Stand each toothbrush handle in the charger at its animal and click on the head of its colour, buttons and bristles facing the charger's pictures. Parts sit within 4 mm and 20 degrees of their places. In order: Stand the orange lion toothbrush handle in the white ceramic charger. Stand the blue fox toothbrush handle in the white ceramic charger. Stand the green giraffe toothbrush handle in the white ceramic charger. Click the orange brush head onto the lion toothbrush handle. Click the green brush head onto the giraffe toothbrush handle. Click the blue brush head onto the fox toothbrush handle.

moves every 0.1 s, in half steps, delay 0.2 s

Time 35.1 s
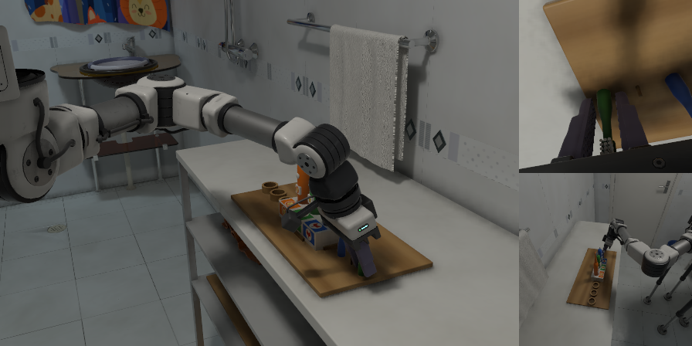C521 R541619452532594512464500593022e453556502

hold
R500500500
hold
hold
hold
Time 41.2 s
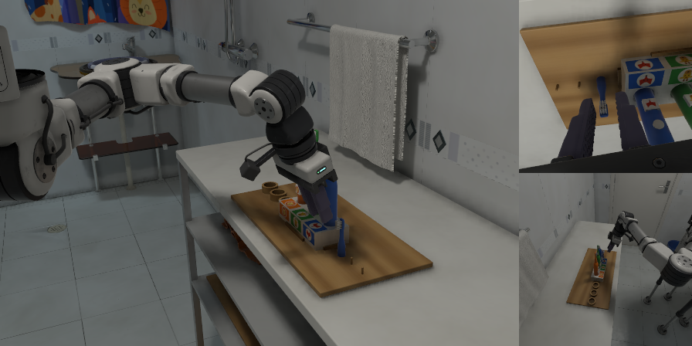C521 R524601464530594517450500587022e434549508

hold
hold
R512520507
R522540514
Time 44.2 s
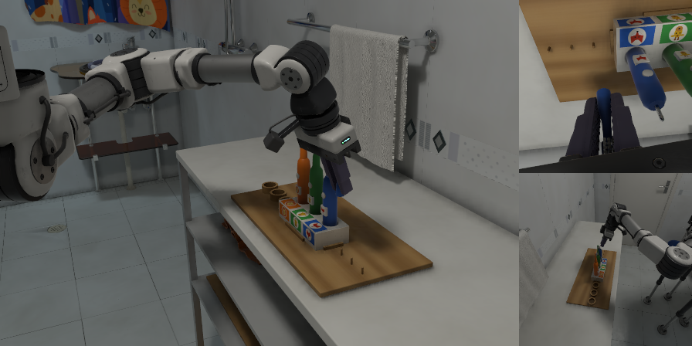C521 R533588471529594517449500586013e438543506

R489496551
R493508539
R496510520
hold
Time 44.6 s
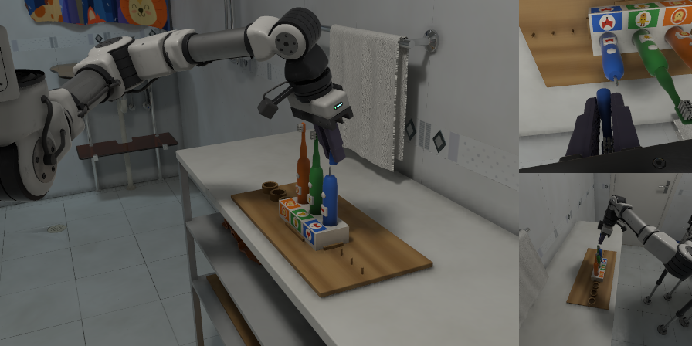C521 R531579481529594517448501586013e433540507

hold
hold
R499504502
R497510501
R497516501
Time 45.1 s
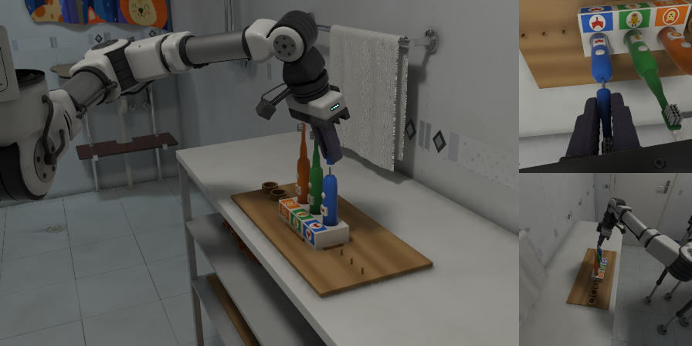C521 R530580483529594517448501586013e431541507

R500518500
R500520500
R501522498
R500524500
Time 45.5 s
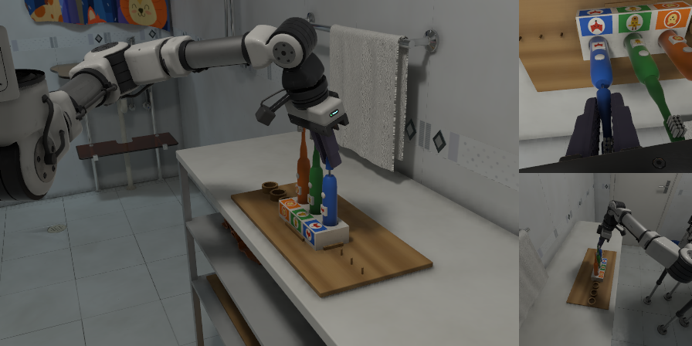C521 R530583484530594517448500586013e431542508

R500522500
R500520500
R500516500
R500512500
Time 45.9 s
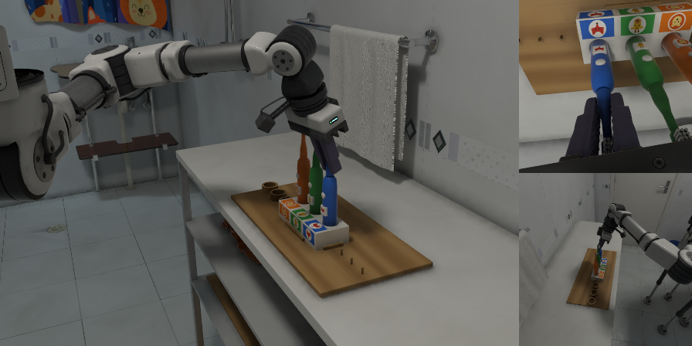C521 R530586483530594518448501586013e430543508

hold
hold
R500506500
R498500499499500502510
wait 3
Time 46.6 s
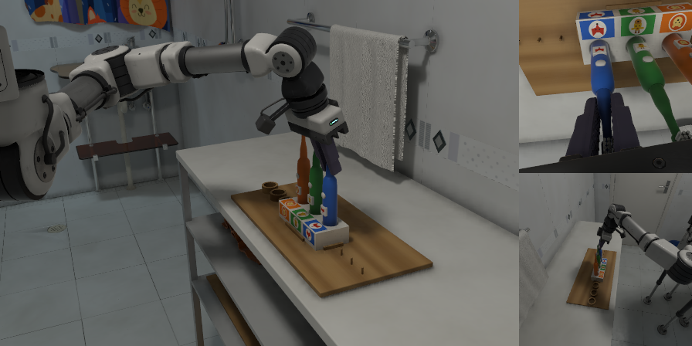C521 R530586483530594518448501586013e430543508

hold
hold
R498496499
R482488491e493500501
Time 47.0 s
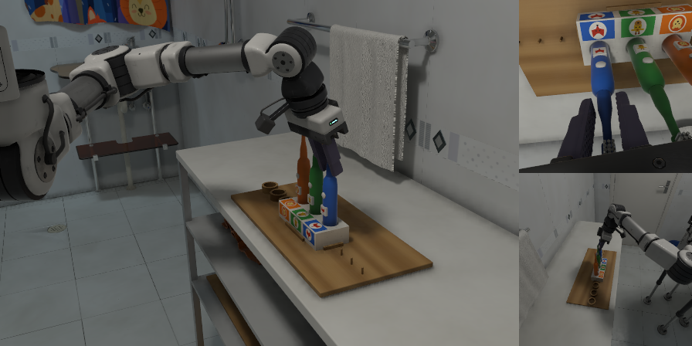C521 R530587483530594517448501586023e430543508

R466476479
R445462468
R430452460500500500540
R428450457500500500540
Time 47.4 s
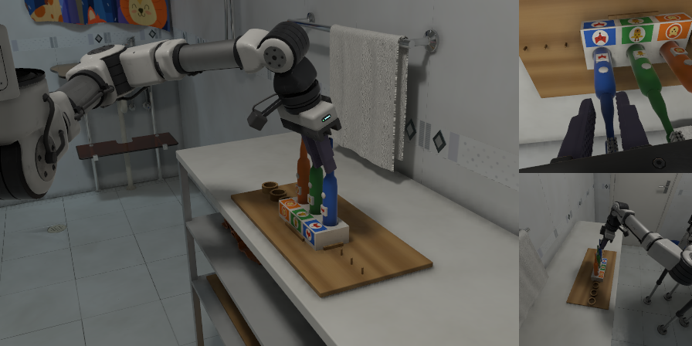C521 R526583480530594517448501586023e428543508

R433454460499500502540
R448466470499500502540
R464476478499500502540
R482488488500500500540
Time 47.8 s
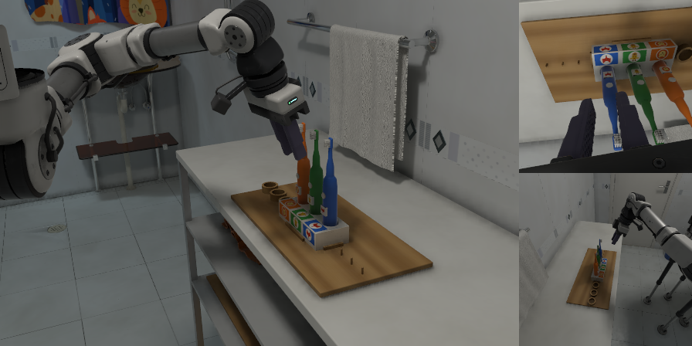C521 R512574472530594517448500586030e420538508

R493496496500500500529
hold
hold
hold
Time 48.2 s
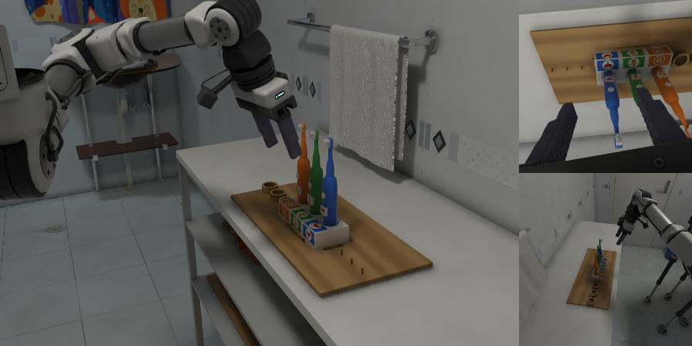C521 R508571470530594518448500586067e417536508

hold
hold
hold
hold
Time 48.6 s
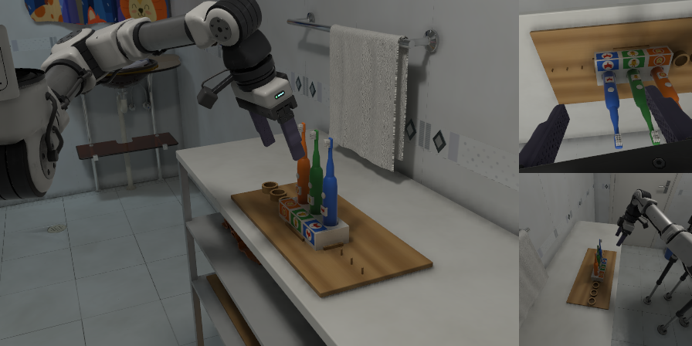C521 R508571470530594517448500586081e417536508

hold
hold
hold
hold
